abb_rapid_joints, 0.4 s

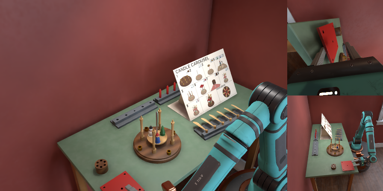R joints -82 16 114 -83 79 -141, 365 640 45, 98 -6 -21, 21 -1 98, 64. Camera -178 1022 961, 63 -55 -56, -68 -74 -4
MoveAbsJ [-82.5,16.2,114.3,-83.2,78.9,-140.5], vmax, fine, tool0;
g_MoveTo 64.4;

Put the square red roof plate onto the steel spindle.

MoveAbsJ [-81.8,16.4,114.3,-84.1,78.7,-140.0], vmax, fine, tool0;
